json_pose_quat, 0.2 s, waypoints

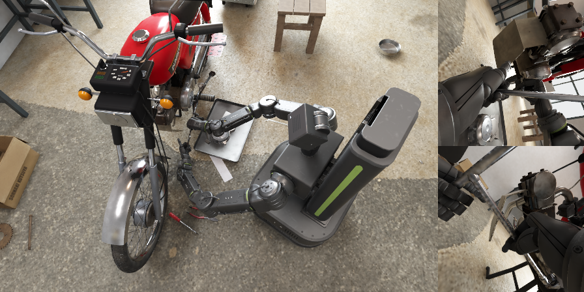R 695 71 240, 65 2 -76, 70 39 60, 0, tips 12 43 97, 20 16 89, 5 38 48, -9 36 47, -18 35 43. L 629 128 239, 0 -94 34, -96 9 26, 0, tips 46 -84 66, 12 -25 54, 3 -36 44, -10 -36 41, -25 -36 38. Base. Camera -34 563 1551, 34 -33 -88, -79 -61 -7
{"right": {"position": [0.695, 0.071, 0.240], "rotation": [0.282, 0.517, 0.784, 0.196], "gripper": 0.000, "thumb": [0.012, 0.043, 0.097], "index": [0.020, 0.016, 0.089], "middle": [0.005, 0.038, 0.048], "ring": [-0.009, 0.036, 0.047], "little": [-0.018, 0.035, 0.043]}, "left": {"position": [0.629, 0.128, 0.239], "rotation": [0.653, 0.461, -0.345, 0.491], "gripper": 0.000, "thumb": [0.046, -0.084, 0.066], "index": [0.012, -0.025, 0.054], "middle": [0.003, -0.036, 0.044], "ring": [-0.010, -0.036, 0.041], "little": [-0.025, -0.036, 0.038]}, "base": [0.000, 0.000, 0.000]}

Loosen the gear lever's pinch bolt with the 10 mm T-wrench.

{"right": {"position": [0.701, 0.072, 0.246], "rotation": [0.276, 0.518, 0.787, 0.188], "thumb": [0.019, 0.069, 0.079], "index": [0.022, 0.009, 0.080], "middle": [0.005, 0.038, 0.052], "ring": [-0.009, 0.035, 0.047], "little": [-0.018, 0.034, 0.044]}, "left": {"position": [0.628, 0.126, 0.239], "rotation": [0.715, 0.461, -0.232, 0.472], "index": [0.019, -0.042, 0.046], "middle": [0.004, -0.040, 0.044], "ring": [-0.011, -0.038, 0.039], "little": [-0.025, -0.037, 0.037]}}
